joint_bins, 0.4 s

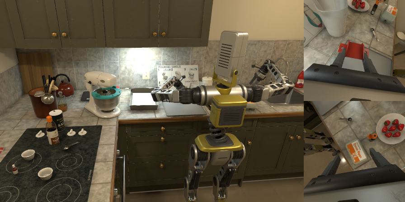R joints 86 75 -66 74 -71 99 -66, 451 -446 220, 15 42 -90, 94 -34 0, 90. L joints 67 33 -65 76 -78 58 -46, 574 54 112, 20 -74 -64, -97 -26 0, 49. Torso joints 476. Base. Camera -1140 565 842, 90 -10 -42, -10 -99 1

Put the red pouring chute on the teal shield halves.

128 128 128 128 128 128 128 209 128 178 123 190 89 100 215 91 128 128 128 128
